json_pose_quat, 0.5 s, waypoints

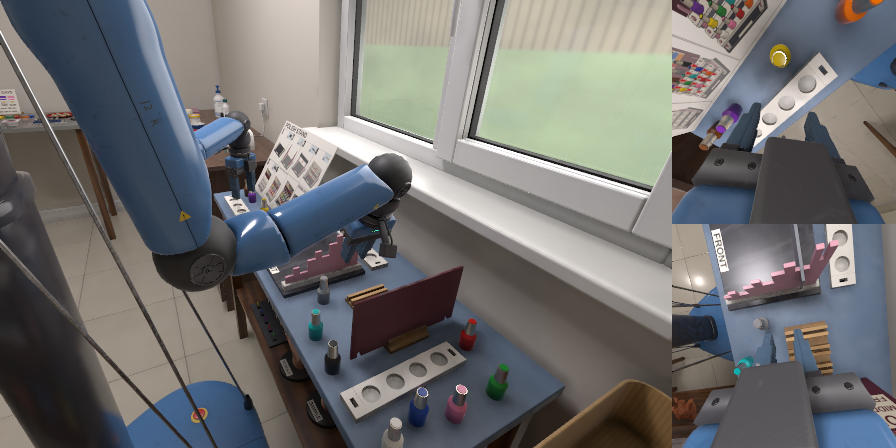R 451 -80 140, 0 41 -91, 100 0 0, 28. L 356 482 87, 0 0 -100, -83 -55 0, 64. Base. Camera 112 -607 535, 43 78 -46, 88 -47 3
{"right": {"position": [0.451, -0.080, 0.140], "rotation": [0.148, -0.690, -0.693, -0.149], "gripper": 0.028}, "left": {"position": [0.356, 0.482, 0.087], "rotation": [0.000, -0.882, 0.472, 0.001], "gripper": 0.064}, "base": [0.000, 0.000, 0.000]}

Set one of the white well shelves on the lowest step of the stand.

{"right": {"position": [0.449, -0.088, 0.134], "rotation": [0.146, -0.690, -0.693, -0.147]}, "left": {"position": [0.348, 0.504, 0.069], "rotation": [0.000, -0.775, 0.632, 0.000]}}
